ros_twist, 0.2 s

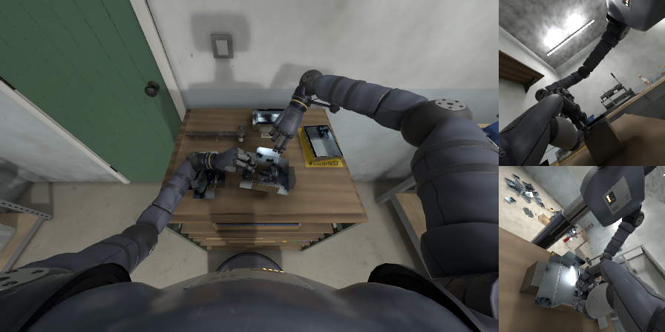R 509 -106 161, -8 30 -95, -89 40 20, 18, tips 15 31 124, 24 64 125, 6 64 125, -10 40 66, -21 39 59. L 456 -6 95, -10 -89 -45, 6 45 -89, 0, tips 14 -39 123, 23 -53 125, 4 -54 124, -10 -41 64, -21 -39 57. Base. Head 0 56. Camera 122 1 614, 56 0 -83, 0 -100 0

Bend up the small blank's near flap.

right_twist: {linear: {x: -0.062, y: -0.121, z: -0.027}, angular: {x: 0.56, y: 0.56, z: -0.74}}
right_gripper: {position: 0.013}
right_thumb: {thumb_x: 0.000, thumb_y: 0.007, thumb_z: -0.003}
right_index: {index_x: 0.000, index_y: 0.000, index_z: 0.000}
right_middle: {middle_x: 0.000, middle_y: -0.005, middle_z: 0.001}
right_ring: {ring_x: 0.000, ring_y: 0.000, ring_z: 0.000}
right_little: {little_x: 0.000, little_y: 0.000, little_z: 0.000}
left_twist: {linear: {x: -0.003, y: 0.001, z: -0.001}, angular: {x: 0.02, y: 0.00, z: 0.02}}
left_gripper: {position: 0.000}
left_thumb: {thumb_x: 0.004, thumb_y: -0.018, thumb_z: -0.016}
left_index: {index_x: -0.003, index_y: 0.015, index_z: -0.010}
left_middle: {middle_x: -0.001, middle_y: 0.012, middle_z: -0.010}
left_ring: {ring_x: 0.000, ring_y: 0.000, ring_z: -0.013}
left_little: {little_x: 0.000, little_y: -0.005, little_z: -0.006}
cmd_vel: {linear: {x: 0.000, y: 0.000}, angular: {z: 0.00}}
head: {pan: 0.00, tilt: 0.00}
